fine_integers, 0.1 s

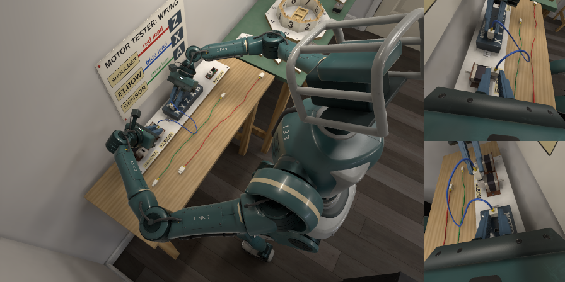R 583 -23 78, 1 77 -64, 100 -1 0, 17. L 557 119 91, -1 -74 -67, -100 1 0, 17. Base. Camera 88 467 1007, 26 -40 -88, -85 -53 0
58293,-2271,7785,-17104,-16918,-8044,1693,55719,11870,9077,17198,-17363,7608,1693,0,0,0

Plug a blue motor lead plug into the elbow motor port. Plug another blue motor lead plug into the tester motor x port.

58287,-2276,7036,-17112,-16922,-8055,21,55730,11885,8320,17202,-17366,7608,0,-7,-2,1
